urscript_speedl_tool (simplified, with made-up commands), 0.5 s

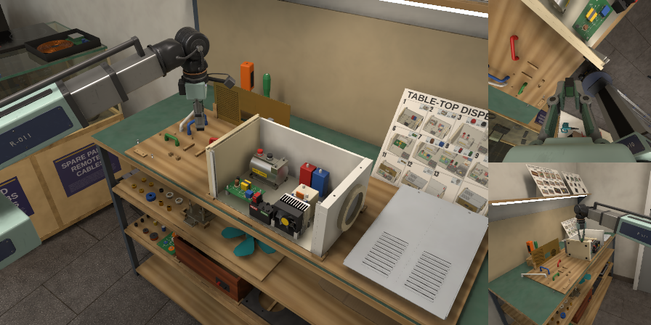R -140 586 987, 0 100 0, 2 0 -100, 15. Base. Camera 829, -1 60 80, 100 2 0

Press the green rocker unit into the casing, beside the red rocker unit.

speedl(in_tool([0.177, 0.211, -0.019, -0.01, 0.00, -0.77]), a=5)
rq_move(237)
set_base([0.000, 0.000, 0.000])
